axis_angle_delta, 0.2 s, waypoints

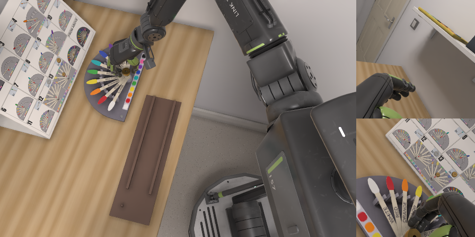R 384 -521 62, -1 1 -100, 100 -8 -1, 30, tips 15 24 124, 24 69 126, 6 69 125, -10 40 60, -22 40 54. L 491 129 412, 70 -62 -35, -65 -76 3, 96, tips 15 12 123, 21 -106 124, 4 -106 125, -13 -107 122, -28 -104 102. Base. Camera 309 59 1035, -6 -37 -93, -98 18 -1

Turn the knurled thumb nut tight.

right position: -0.1 -0.4 0.1; rotation: -0.09 0.04 0.99 5.0; thumb: 0.0 0.0 0.0; index: 0.0 -0.1 0.0; middle: 0.1 0.0 0.0; ring: 0.0 0.0 0.4; little: 0.1 -0.1 0.3
left position: 0.1 0.1 0.0; rotation: -0.46 -0.32 0.82 0.1
base: 0.0 0.0 0.0
